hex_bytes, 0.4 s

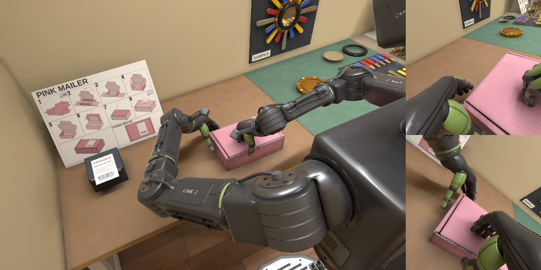R 95 699 651, -1 100 0, -37 -1 93, 54, tips 15 14 124, 21 82 125, 4 83 125, -13 82 122, -28 85 109. L -11 734 731, 49 86 -13, -17 -5 -98, 96, tips 15 11 123, 21 -105 124, 4 -105 125, -12 -106 121, -27 -100 104. Base. Camera 786, -5 70 71, 100 8 0

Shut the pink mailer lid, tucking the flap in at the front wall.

7FF7F780A8008008006EB8018297F97FA7E48007FF7D180B8007E68008007DA8007FD8057F88008008000007FD7E18078008348078008278007FF82B8037FF839822800800800
